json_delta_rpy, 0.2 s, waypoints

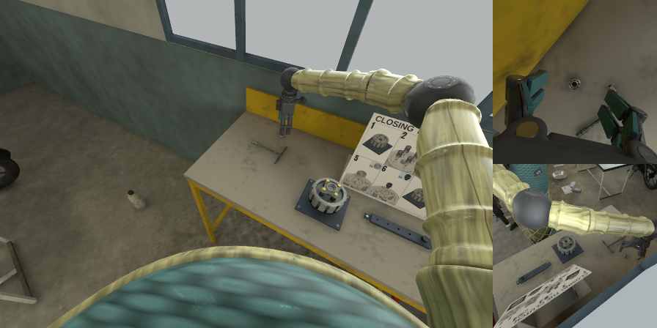R 924 -46 71, 0 -2 -100, -99 -10 1, 96. Base. Camera 125 11 727, 63 10 -77, 15 -99 0

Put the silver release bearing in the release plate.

{"arm": {"position": {"x": -0.1, "y": 1.7, "z": -15.3}, "rotation": {"roll": 0.1, "pitch": -0.5, "yaw": 0.0}, "grip": 0.50}}
